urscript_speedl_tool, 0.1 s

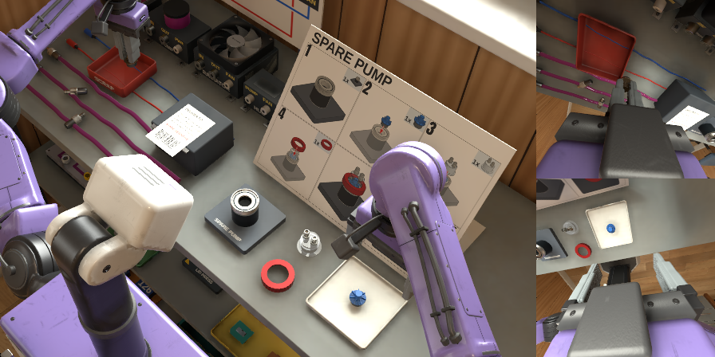R 178 861 502, 0 100 0, 72 0 -70, 94. L -267 967 1060, 1 100 -1, 89 -1 -46, 11. Base. Camera 1076, 1 79 61, 100 -2 0

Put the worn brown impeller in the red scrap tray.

speedl(in_tool([0.000, 0.000, 0.000, 0.00, 0.00, 0.00]), a=5) # right
rq_move(0) # right
speedl(in_tool([0.042, -0.080, 0.069, 0.00, 0.00, 0.00]), a=5) # left
rq_move(255) # left
set_base([0.000, 0.000, 0.00])
